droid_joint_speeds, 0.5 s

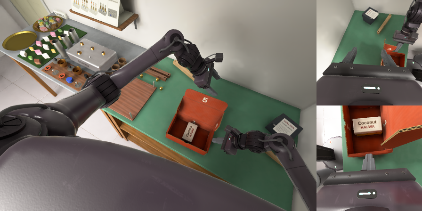R joints 10 40 -29 86 -61 -19 7, 429 -171 95, 12 49 -86, 99 -13 6, 0. L joints 50 15 -43 72 -68 -17 25, 585 -71 320, 17 -70 -70, -98 -6 -17, 74. Torso joints 931. Base. Camera 120 22 825, 47 18 -86, 36 -93 0

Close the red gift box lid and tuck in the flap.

[0.01, -0.04, -0.04, -0.07, 0.05, 0.00, -0.06, 1.00, -0.06, 0.03, -0.01, 0.06, 0.05, -0.04, 0.00, 0.33, 0.000, 0.000, 0.000, 0.000]
